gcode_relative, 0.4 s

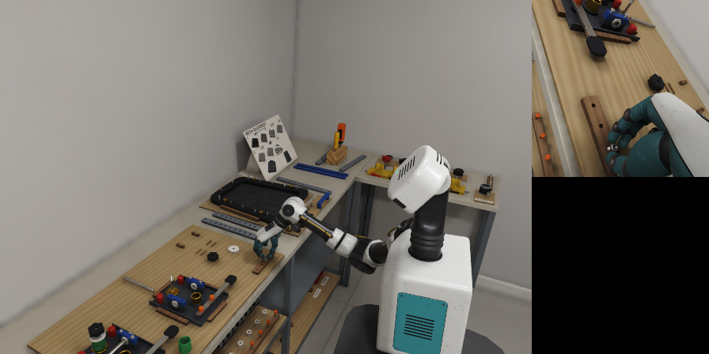R 544 -404 845, 0 0 -100, 82 57 0, 10, tips 15 33 124, 24 58 126, 6 59 125, -10 40 66, -21 39 59. Base. Camera 57 801 1773, 35 -84 -42, -92 -39 2

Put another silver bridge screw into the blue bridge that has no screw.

G91 G1 X0.0 Y-0.3 Z-0.9 A0.0 B0.0 C0.0 S0.0
M100 (thumb) 0.1 1.6 0.1
M100 (index) -0.8 -1.9 1.1
M100 (middle) 0.0 -1.8 0.2
